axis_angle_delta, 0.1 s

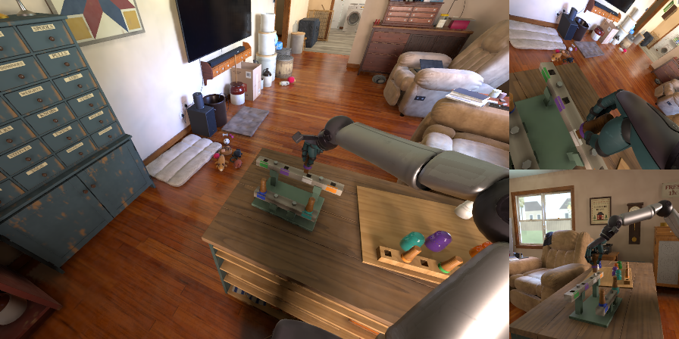R 617 236 240, -1 0 -100, 89 47 0, 17, tips 16 32 123, 24 62 125, 6 66 125, -10 43 56, -22 42 51. Base. Camera 18 188 735, 66 30 -69, 41 -91 0

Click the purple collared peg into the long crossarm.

position: 2.4 6.4 0.0; rotation: -0.15 -0.28 -0.95 2.1; gripper: 0.2; thumb: 0.1 2.3 -0.9; index: -0.2 -1.0 -0.3; middle: 0.0 -1.5 -0.6; ring: 0.0 0.0 0.0; little: 0.1 -0.1 0.0
base: 0.0 0.0 0.0
